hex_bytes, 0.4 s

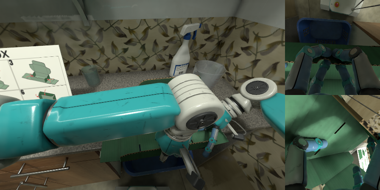R 170 357 190, -70 71 -10, -71 -71 -3, 80, tips 0 -21 120, 92 0 112, 0 73 123, -76 0 122. L 74 341 112, 0 100 0, -55 0 -83, 0, tips 0 8 120, 11 0 119, 0 -5 122, -6 0 122. Base. Head 0 45. Camera 383, 0 71 71, 100 0 0

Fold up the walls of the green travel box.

8008008008127F67F921080070680D7D48008398008008007DE8007DC800800800800800800FFF8008008008008008008008007F4800800800800800800800800
